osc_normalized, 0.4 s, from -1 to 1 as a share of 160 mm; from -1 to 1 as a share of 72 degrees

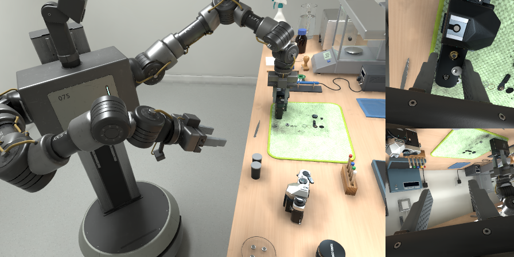R 550 248 248, 3 86 -51, -100 3 -1, 52. L 324 717 83, 0 0 -100, 69 73 -1, 34. Camera 1049 -57 704, -73 35 -59, 50 86 -10

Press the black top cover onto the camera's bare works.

[0.000, 0.001, 0.000, 0.000, 0.000, 0.000, 0.05, -0.001, 0.001, 0.006, -0.001, 0.003, 0.000, 0.16]
